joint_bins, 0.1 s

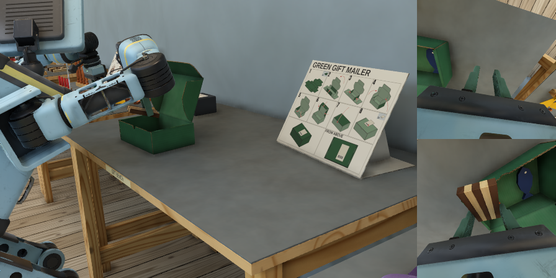R joints 145 27 -86 108 -82 94 -84, 492 -77 140, 21 1 -98, 24 97 6, 54. L joints 154 58 -92 121 106 -97 64, 451 259 152, 15 1 -99, 0 100 1, 30. Torso joints 260. Base. Camera -157 -1509 473, 50 82 -28, 84 -54 -6

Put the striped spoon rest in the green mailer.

125 117 127 113 125 126 109 107 128 128 128 128 128 128 128 70 128 128 128 128
